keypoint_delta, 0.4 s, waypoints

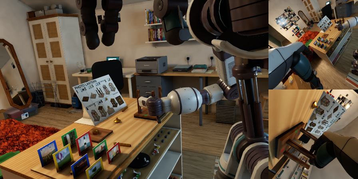R 82 408 1293, 47 1 88, -88 5 47, 16, tips 20 37 153, 33 74 154, 9 73 154. L -4 -4 255, 0 100 0, 59 0 -81, 119, tips 22 14 152, 30 -130 154, 6 -130 154. Base. Camera 568, -2 25 97, 100 8 0

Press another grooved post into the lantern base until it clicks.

R498502497513496492489497506t501494500i500508500m500509500 L500500500 B500500500
